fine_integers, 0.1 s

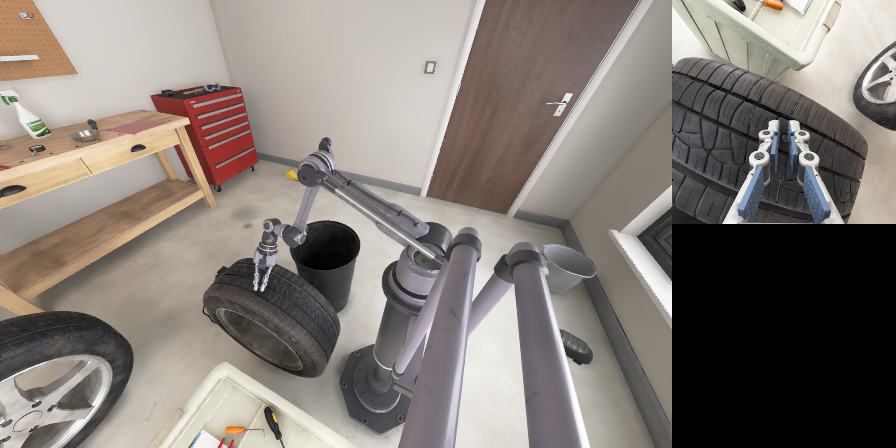R 506 81 680, 4 51 -86, 87 41 28, 10. Camera 37 403 1396, 33 -69 -64, -90 -43 0
50589,8085,68048,-14300,-24317,-6968,1000

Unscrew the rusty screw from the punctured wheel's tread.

50660,7999,67889,-14891,-24068,-7036,1001
